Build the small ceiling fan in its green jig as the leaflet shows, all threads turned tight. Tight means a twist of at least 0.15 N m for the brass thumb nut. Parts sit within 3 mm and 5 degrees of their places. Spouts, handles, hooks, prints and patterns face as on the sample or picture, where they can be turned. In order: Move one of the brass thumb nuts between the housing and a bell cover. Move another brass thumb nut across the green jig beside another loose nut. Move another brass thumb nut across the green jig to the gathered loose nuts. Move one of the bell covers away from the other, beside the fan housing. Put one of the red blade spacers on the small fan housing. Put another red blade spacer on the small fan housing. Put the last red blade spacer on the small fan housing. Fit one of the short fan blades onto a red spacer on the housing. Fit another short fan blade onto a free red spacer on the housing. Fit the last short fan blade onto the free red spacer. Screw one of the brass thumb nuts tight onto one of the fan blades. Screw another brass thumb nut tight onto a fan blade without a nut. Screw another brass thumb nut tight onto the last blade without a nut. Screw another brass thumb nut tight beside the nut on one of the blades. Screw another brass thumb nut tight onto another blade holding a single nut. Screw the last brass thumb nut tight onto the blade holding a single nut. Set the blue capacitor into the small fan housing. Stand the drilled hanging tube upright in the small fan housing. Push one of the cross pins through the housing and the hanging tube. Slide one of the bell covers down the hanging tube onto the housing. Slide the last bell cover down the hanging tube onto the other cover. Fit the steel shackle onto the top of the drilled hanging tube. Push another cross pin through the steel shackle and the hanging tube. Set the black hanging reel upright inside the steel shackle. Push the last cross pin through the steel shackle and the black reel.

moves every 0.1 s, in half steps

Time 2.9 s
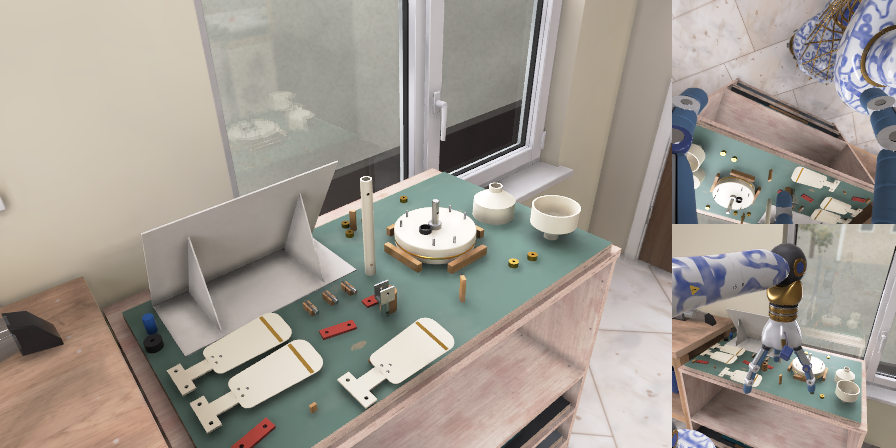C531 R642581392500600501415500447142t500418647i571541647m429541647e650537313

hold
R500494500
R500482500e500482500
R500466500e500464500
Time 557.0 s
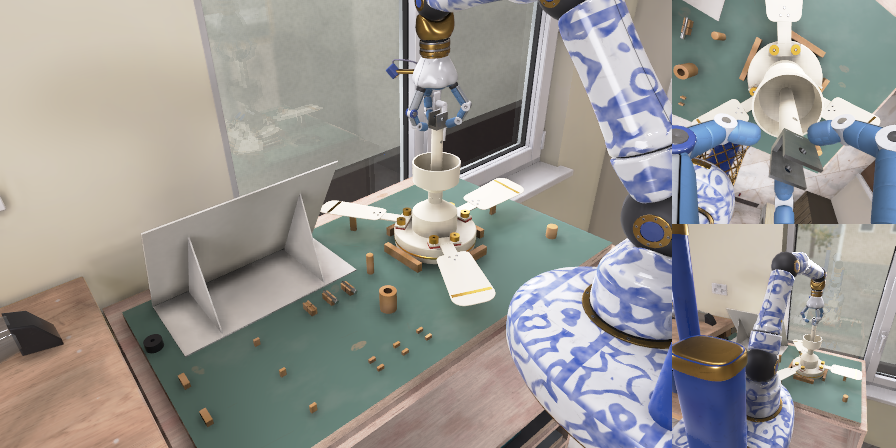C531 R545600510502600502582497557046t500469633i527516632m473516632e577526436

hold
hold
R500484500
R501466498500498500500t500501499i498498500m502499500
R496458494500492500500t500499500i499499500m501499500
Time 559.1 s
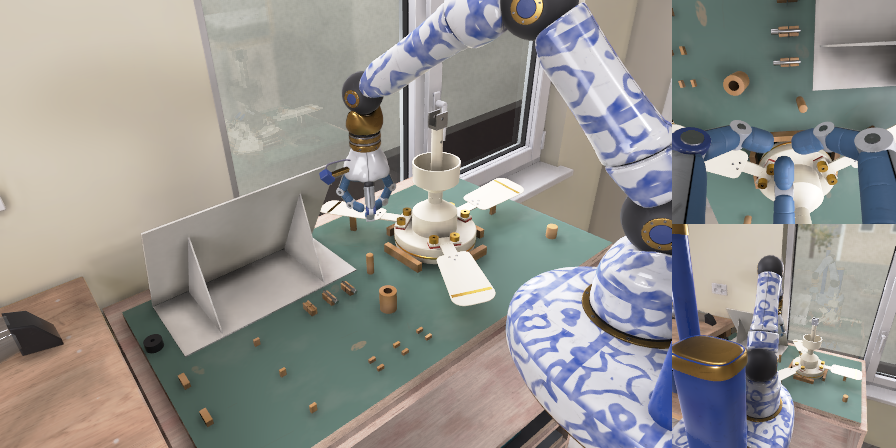C531 R504633474499600504492496600019t500481632i515508631m485508631e563530429

R451568455501464503500
R451568455502464501500
R453566456502464501500
R454566458502464501500
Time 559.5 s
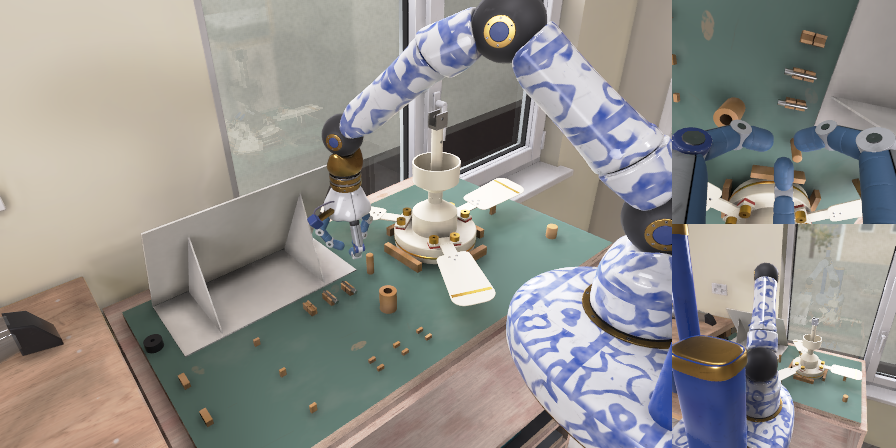C531 R494647464498600504466495594022t500481633i516509633m483509633e554537430

R460560465501466503500
R468552472501470503500
R476544478502474501500
R482538485500478500500
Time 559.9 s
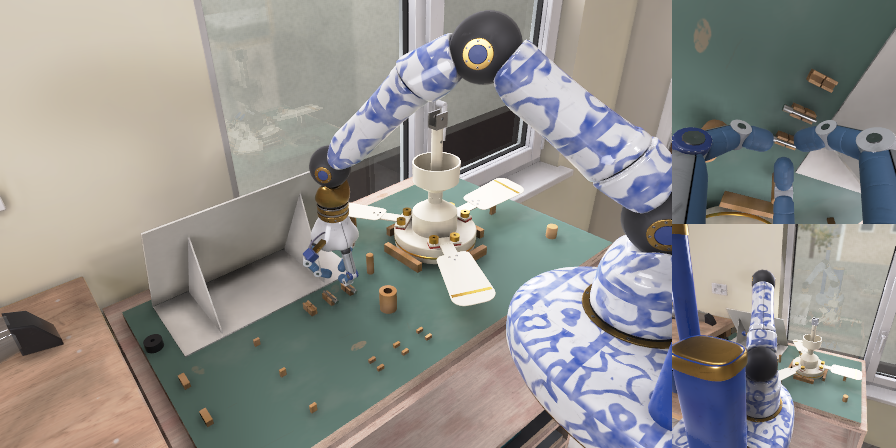C531 R488657459497600505448494585022t500481633i516509633m483509633e547544431

R489534489499484502500
R497530497499490502500
R501524498502496501500
R500514500
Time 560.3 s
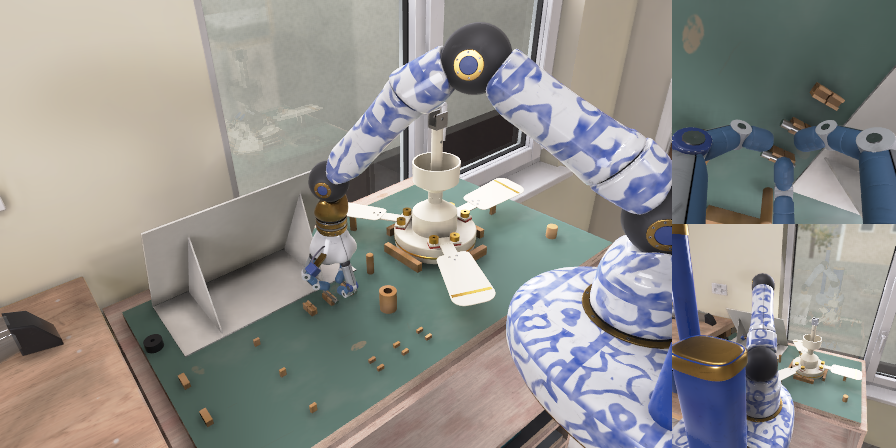C531 R486664458496600505441494581022t500481633i516509633m483509633e544547432

hold
hold
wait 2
R500514500
R500528500498502499500
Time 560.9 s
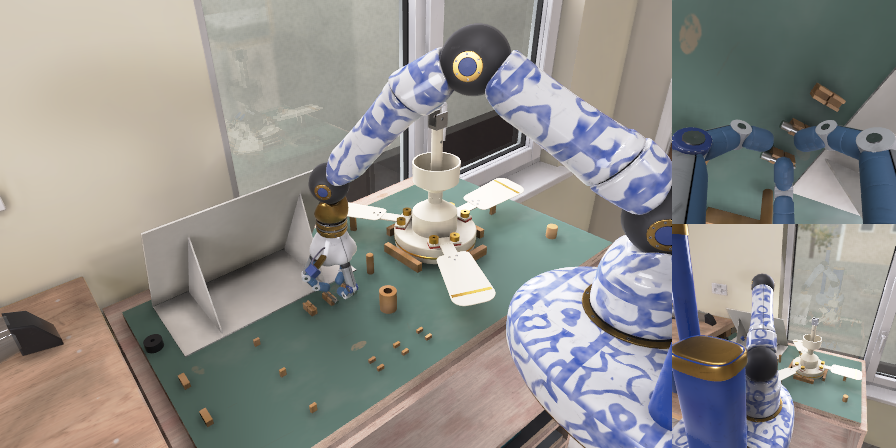C531 R486665458496600505442494581022t500481633i516509633m483509633e544548432

R500536500
R500538500
R500532500
R500524500
